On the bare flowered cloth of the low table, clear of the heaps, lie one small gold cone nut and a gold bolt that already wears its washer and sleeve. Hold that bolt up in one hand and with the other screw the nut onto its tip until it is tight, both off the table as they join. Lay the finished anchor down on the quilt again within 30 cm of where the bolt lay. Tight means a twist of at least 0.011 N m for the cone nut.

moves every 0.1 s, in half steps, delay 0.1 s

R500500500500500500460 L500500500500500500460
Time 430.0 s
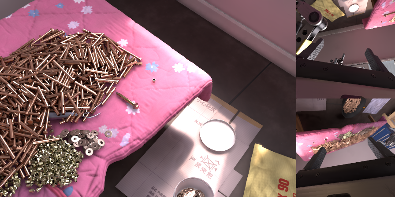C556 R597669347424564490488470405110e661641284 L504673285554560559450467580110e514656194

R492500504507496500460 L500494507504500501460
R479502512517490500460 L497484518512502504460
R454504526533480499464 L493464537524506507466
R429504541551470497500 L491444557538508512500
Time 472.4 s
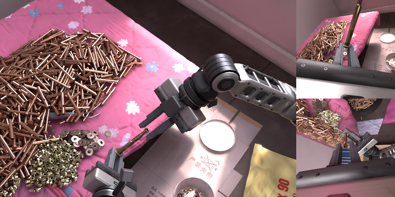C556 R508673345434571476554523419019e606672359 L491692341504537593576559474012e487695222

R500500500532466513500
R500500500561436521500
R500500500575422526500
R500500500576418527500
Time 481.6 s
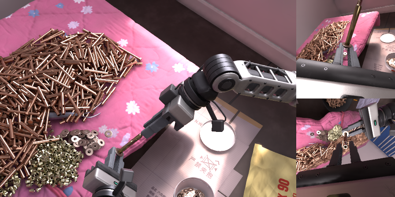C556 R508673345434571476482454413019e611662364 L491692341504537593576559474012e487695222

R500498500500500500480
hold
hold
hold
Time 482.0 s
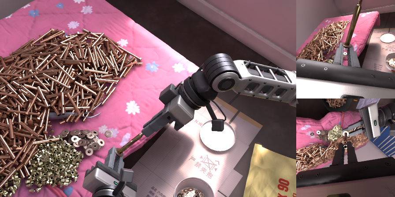C556 R508673345434571476482454413010e611662364 L491692341504537593576559474012e487695222

R500498497494506498500
R500498497468534490500
R498500499439564479500
R500500500425578474500
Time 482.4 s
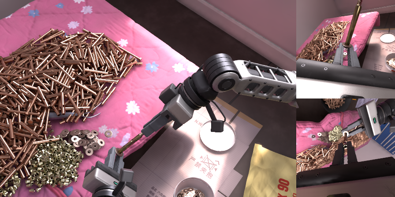C556 R508673345433571476465442427009e610663363 L491692341504536593576559474012e487695221

R500500500424582473500
R500500500424582473500e500500500
R500500500424582473500
R500500500422582471500
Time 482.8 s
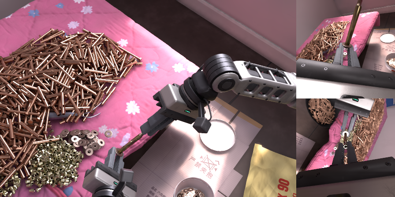C556 R508673345434571476427432501009e610663363 L491692341504536593576559474012e487695222

R500500500422580471500
R500500500424580473500
R500500500424582473500
R498500499424582473500
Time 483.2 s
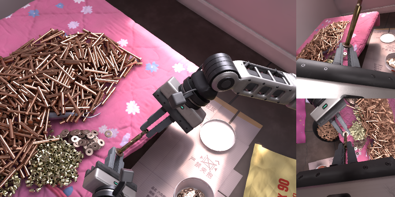C556 R508673345434571476441470575009e610665363 L491692341504537593576559474012e487695222

R498500499424582473500
R500500500424582473500
R500500500422582471500
R500500500422580471500
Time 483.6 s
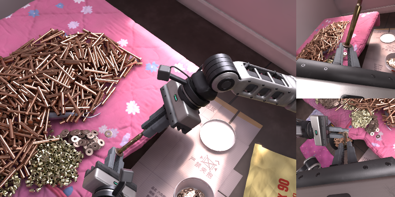C556 R508673345434571476497530595009e609667362 L491692341504536593576559474012e487695222

R498500499424580473500
R498500499424582473500e501502498
R498500499424582473500
R500500500424582473500
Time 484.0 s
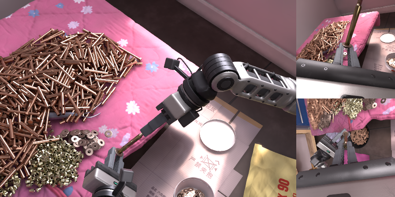C556 R508673345434571475555568547009e608668361 L491692341504536593576559474012e487695221

R500500500424582473500
R500500500424582473500
R498500499424582473500
R498500499424582473500
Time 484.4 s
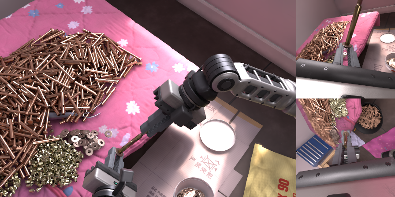C556 R508673345433571476574558466009e607670360 L491692341504536593576559474012e487695221

R500500500427576475500
R500500500454546485500
R500500500485516494510
hold
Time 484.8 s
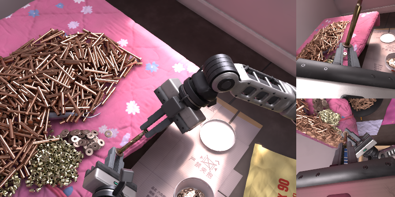C556 R508673345433570476554523419012e606671360 L491692341504537593576559474012e487695222

hold
hold
R500502500505494503500
R500502500532466513500
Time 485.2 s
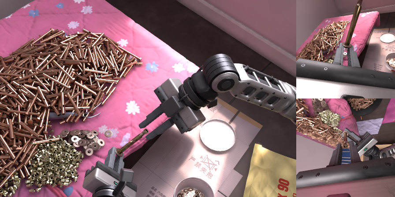C556 R508673345433570476555525420019e607671360 L491692341504537593576559474012e488695222

R500500500561436521500
R500498500575422526500
R500500500576418527500
R500500500576418527500
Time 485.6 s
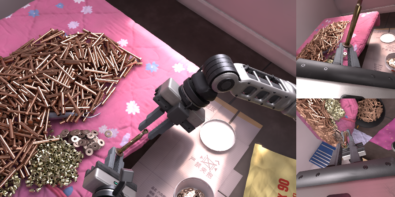C556 R508673345434571476575564481019e607669361 L491692341504537593576559474012e488695222

R500500500575418529500
R500500500575418529500
R500500500578418529500
R500500500578418529500
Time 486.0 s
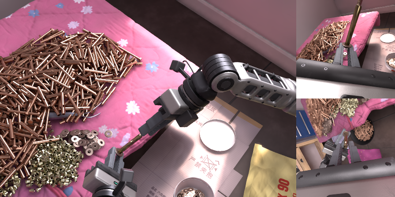C556 R508673345434571475546565561019e608668361 L491692341504537593576559474012e488695222

R500500500576420527500
R500500500576420527500
R500500500576418527500
R500500500576418527500
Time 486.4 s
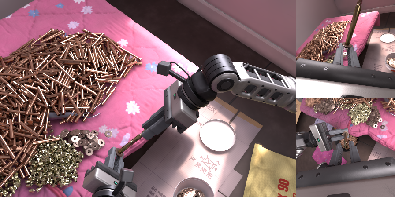C556 R508673345434571476485519597019e609666362 L491692341504537593576559474012e488695222

R500500500575418529500
R500500500577418530500
R500500503578418529500
R500498500576420527500
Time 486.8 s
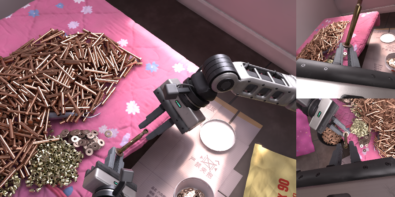C556 R508673345434571476434460564019e609665363 L491692341504537593576559474012e488695222

R500500500576420527500e504488505
R500500500578418529500
R500500500578418529500
R500500500576418527500
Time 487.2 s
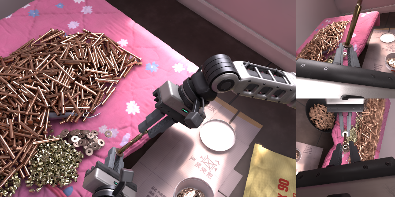C556 R508673345434571476430430485019e610663363 L491692341504537593576559474012e487695222

R500500500576418527500
R500500500575418529500
R500500500570424525500
R500500500544454517500
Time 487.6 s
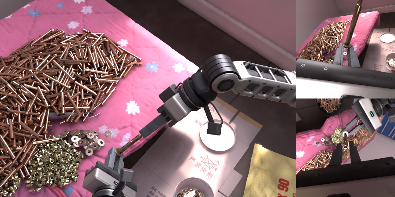C556 R508673345434571476475448418019e611662364 L491692341504537593576559474012e487695222

R500500500515484506500
R500500500
R500498500500500500500
R500500500500500500480
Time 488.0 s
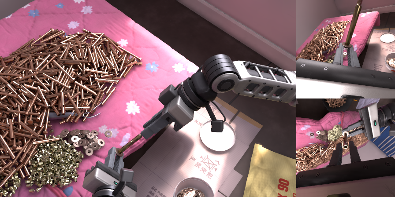C556 R508673345433571476482454413019e611662364 L491692341504537593576559474012e487695222

hold
R499500502
hold
R502498501494506498500
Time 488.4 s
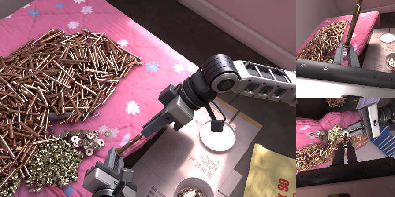C556 R508673345434571476482454413009e611662364 L491692341504537593577559474012e487695222

R500500500468534490500
R500500500440566477500
R500500500427578472500
R500500500424580473500
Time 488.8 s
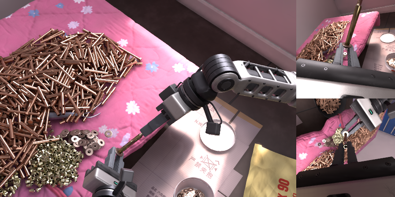C556 R508673345434571476445432451009e610663363 L491692341504536593576559474012e487695222

R500500500424582473500
R500500500425582471500e500500500
R500500500424582473500
R500500500424582473500
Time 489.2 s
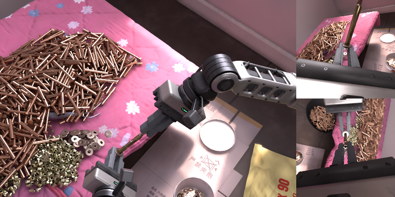C556 R508673345434571476426441532009e610664363 L491692341504536593576559474012e487695222

R500500500424582473500
R500500500422580471500
R500500500422580471500
R500500500424582473500
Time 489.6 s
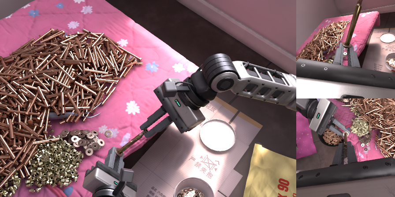C556 R508674345434571475458493591009e609665362 L491692341504537593576559474012e487695222

R500500500424582473500
R500500500424582473500
R500500500424582473500
R500500500424580473500e498502499
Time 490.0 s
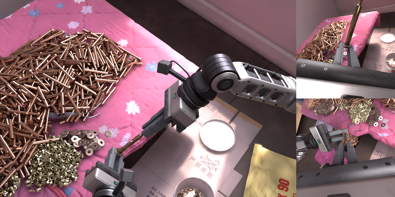C556 R508673345434571476521549585009e609667362 L491692341504536593576559474012e487695222

R500500500424580473500
R498500499424582473500
R498500499422582471500
R500500500422582471500
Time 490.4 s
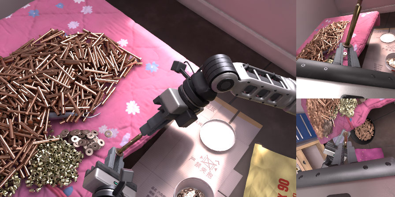C556 R508674345434571475568571518009e608668361 L491692341504536593576559474012e487695222

R500500500424582473500
R500500500424580473500
R500500500424580473500
R500500500430576475500
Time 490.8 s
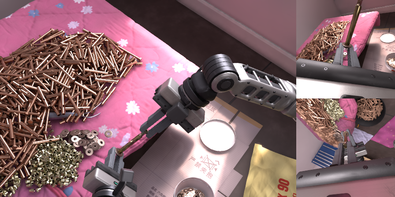C556 R508674345433570475567542439009e607670360 L491692341504537593576559474012e487695222

R500500500456548483500
R498500499485518494510
hold
hold
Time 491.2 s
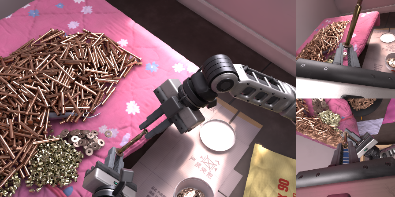C556 R508674345433571476554523419019e606671360 L491692341504537593576559474012e487695222

hold
R502500501505494503500
R502500501531466512500
R500500500561434521500
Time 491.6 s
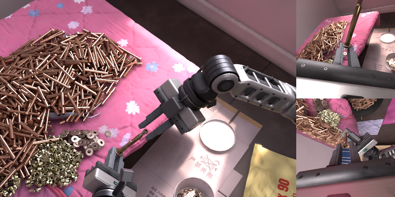C556 R508674345433570476561533428019e607671360 L491692341504537593576559474012e487695222

R500500500575420526500
R500500500576418527500
R500500500575418529500
R500500500575418529500
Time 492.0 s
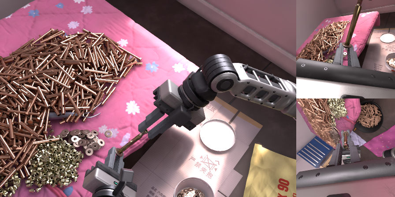C556 R508674345434571475572569503019e608669361 L491692341504537593576559474012e487695222

R500500500578420529500
R500500500578420529500
R500500500576418527500
R500500500576418527500
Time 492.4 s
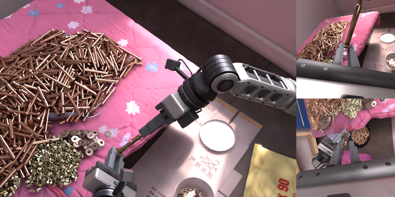C556 R508674345434571476532556576019e608667362 L491692341504537593576559474012e487695222

R500500500576418527500e505486506
R500500500576418527500
R500498500576418527500
R500500500575418529500
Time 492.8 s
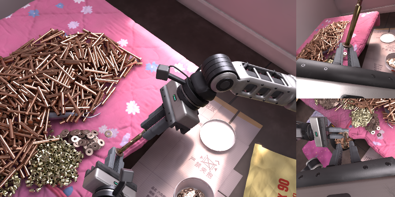C556 R508674345434571476469504595019e609665363 L491692341504537593576559474012e487695222

R500500500575418529500
R500500500578420529500
R500500500578420529500
R500500500576418527500
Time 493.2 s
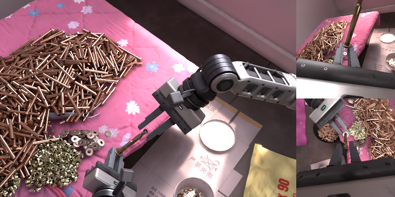C556 R508674345434571476428448546019e610664363 L491692341504537593576559474012e487695222

R500500500576418527500
R500500500575418529500
R500500500575418529500
R500500500578420529500
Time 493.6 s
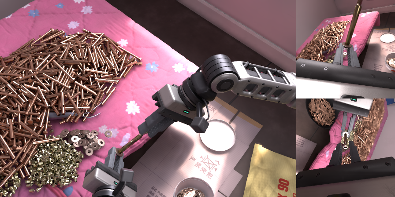C556 R508674345434571476438430465019e610663363 L491692341504537593576559474012e487695222

R500500500578420529500
R502500501572424527500
R500500503544452517500
hold
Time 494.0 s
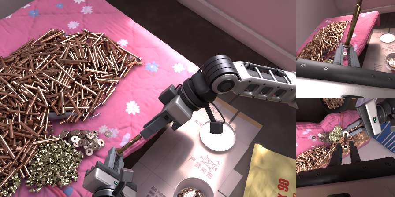C556 R508674345433571476481453414019e611662364 L491692341504537593576559474012e487695222

R498500499
R500500497500500500500
R500500500500500500480
R500498500
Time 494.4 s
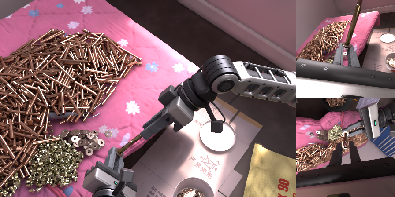C556 R508674345433570476482454413010e611662364 L491692341504537593576559474012e487695222

hold
hold
R500500500494506498500
R500500500468534487500
R500500500440564477500e499496502
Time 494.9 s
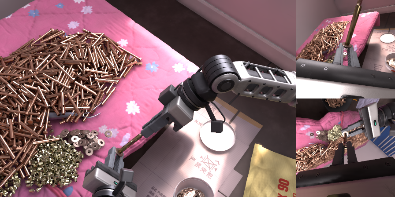C556 R508674345433571476477450417009e610662364 L491692341504536593576559474012e487695222

R500500500428578473500
R500500500424582473500
R500500500422582471500
R500500500424580473500
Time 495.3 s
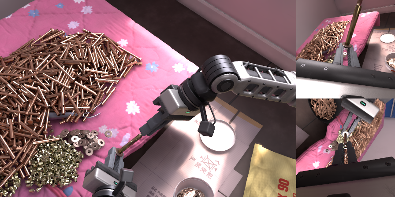C556 R508674345434571476432430480009e610663363 L491692341504536593576559474012e487695222

R500500500424582473500
R500500500424582473500
R500500500424580473500
R500500500422580471500
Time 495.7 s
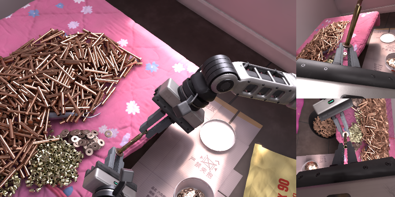C556 R508674345434571476432457559009e609664363 L491692341504537593576559474012e487695222

R500500500422582471500
R500500500424582473500
R500500500424582473500
R500500500424582473500
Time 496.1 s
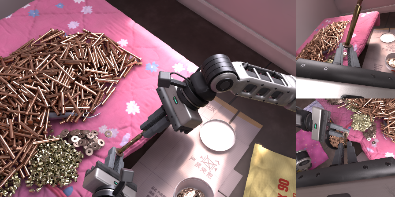C556 R508674345434571476481515597009e609666362 L491692341504537593576559474012e487695222

R500500500424582473500
R500500500424582473500e498502499
R500500500422580471500
R500500500422580471500
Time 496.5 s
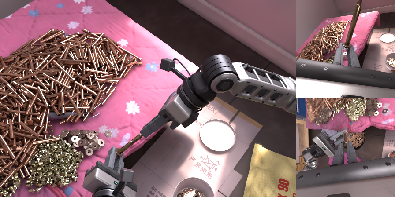C556 R508674345434571476543563565009e608667362 L491692341504536593576559474012e487695222

R498500499424582473500
R500500497424582473500
R501500498424582473500
R500500500424582473500
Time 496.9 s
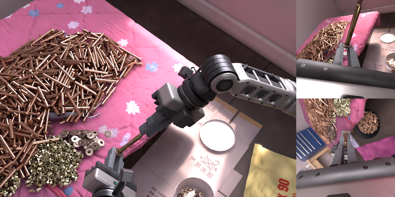C556 R507674345433571476574565486009e607669361 L491692341504536593576559474012e487695222

R500500500424582473500
R500500500428576473500
R500500500454546485500
R500500500483516496510
